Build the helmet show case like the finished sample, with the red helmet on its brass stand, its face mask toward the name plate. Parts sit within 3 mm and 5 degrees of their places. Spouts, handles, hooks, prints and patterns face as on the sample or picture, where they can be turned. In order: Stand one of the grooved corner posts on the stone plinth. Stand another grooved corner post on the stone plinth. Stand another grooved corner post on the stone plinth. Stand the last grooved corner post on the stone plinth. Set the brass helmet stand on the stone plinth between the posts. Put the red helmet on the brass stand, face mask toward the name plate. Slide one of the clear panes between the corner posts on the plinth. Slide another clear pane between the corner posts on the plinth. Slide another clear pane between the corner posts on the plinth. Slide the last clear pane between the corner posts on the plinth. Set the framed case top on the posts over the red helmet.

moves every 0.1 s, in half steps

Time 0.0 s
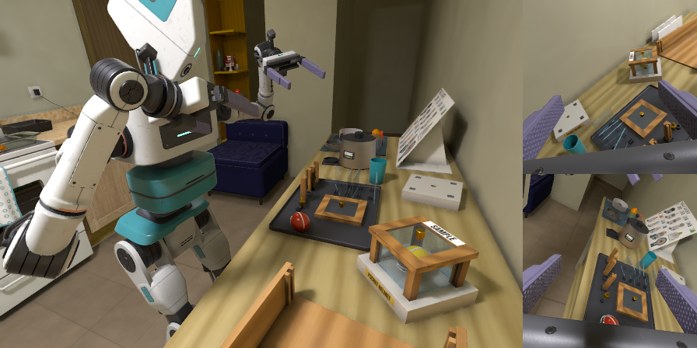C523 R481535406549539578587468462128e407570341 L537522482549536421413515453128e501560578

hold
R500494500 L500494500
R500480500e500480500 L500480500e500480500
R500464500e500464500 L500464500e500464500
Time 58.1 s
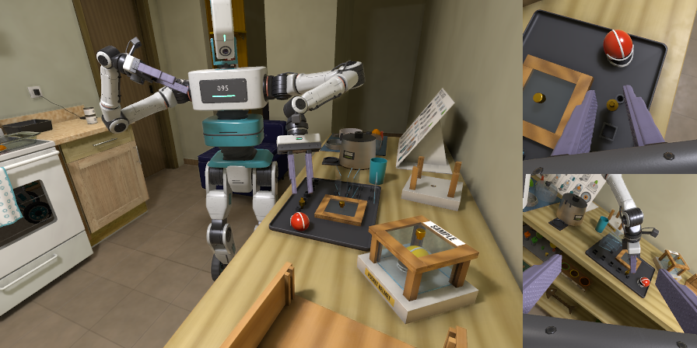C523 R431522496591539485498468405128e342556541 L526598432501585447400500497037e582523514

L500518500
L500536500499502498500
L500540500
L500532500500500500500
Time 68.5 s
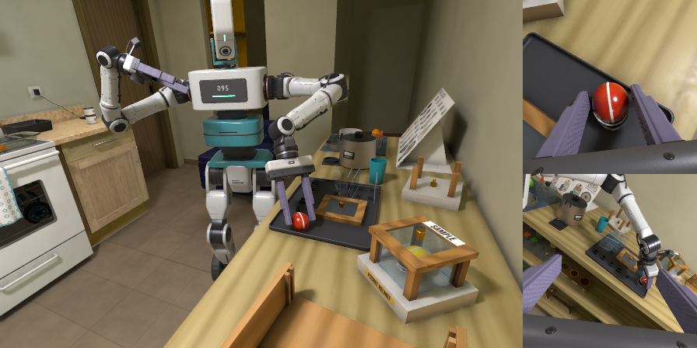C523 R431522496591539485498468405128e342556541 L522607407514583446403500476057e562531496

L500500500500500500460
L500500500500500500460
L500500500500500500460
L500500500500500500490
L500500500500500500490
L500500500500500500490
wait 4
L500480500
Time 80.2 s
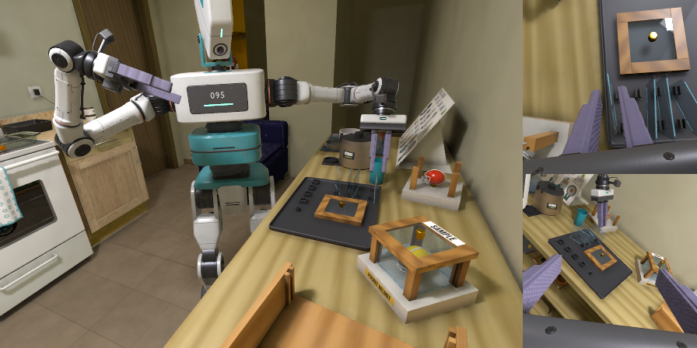C523 R444522434592539502516468407128e348556461 L586589445482588455407500537022e591546549

hold
L499522498500498500500
L499544498e496506506
L502546499e496508506
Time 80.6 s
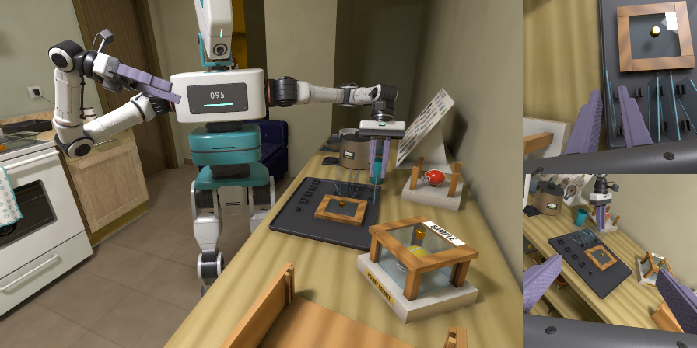C523 R444522434592539502516468407128e348556461 L585595445483588455407500536022e591546549

L502536499498500501500
L500522500
hold
hold
L500498500500500500478
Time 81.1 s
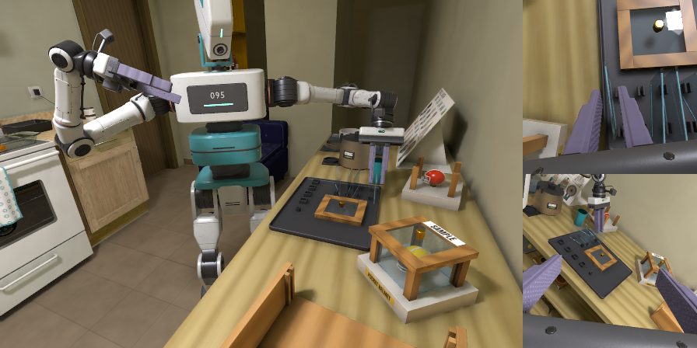C523 R444522434592539502516468407128e348556461 L586599445482587454407500536022e590547550

hold
L500500500
hold
hold
hold
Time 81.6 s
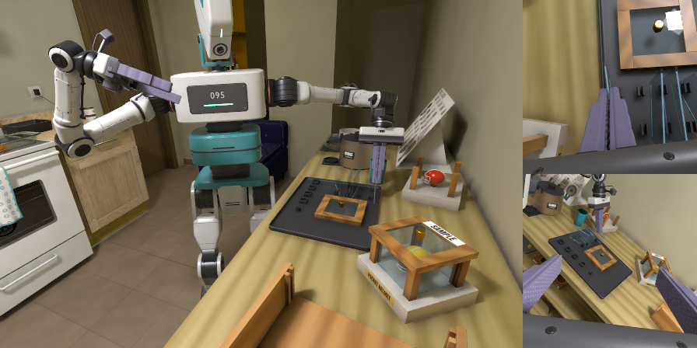C523 R444522434592539502516468407128e348556461 L586599445482587454407500536002e590547550

L500476500
L502448499500498500500
L509424496500490500500e506500484
L523414492500480500500
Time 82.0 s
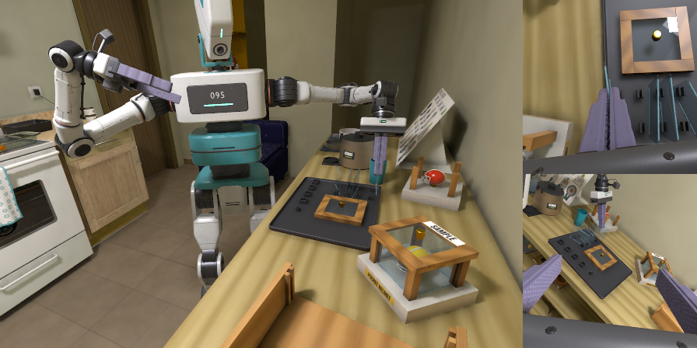C523 R444522434592539502516468407128e348556461 L586589444484587454406500533002e591546549

L543420488500462500500
L560436483500446500500
L568454482500438500500
L571472483500436500500e512490471
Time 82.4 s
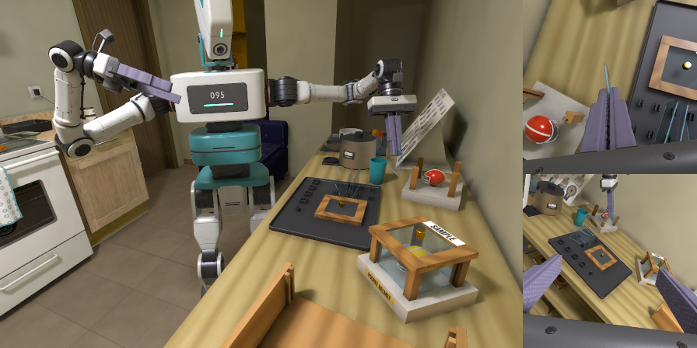C523 R444522434592539502516468407128e348556462 L598574441501587452400500497002e593543544

L572482485500436500500
L571486487499436498500
L570490490499434498500
L570492490499436498500
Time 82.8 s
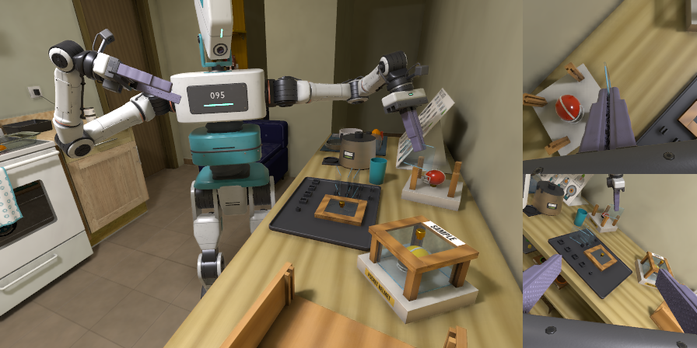C523 R444522434592539502516468407128e348556461 L614571439524587458414500450002e596540537

L564494492500442500500
L555500496500448500500
L536506498499464498500
L519510499499482498500
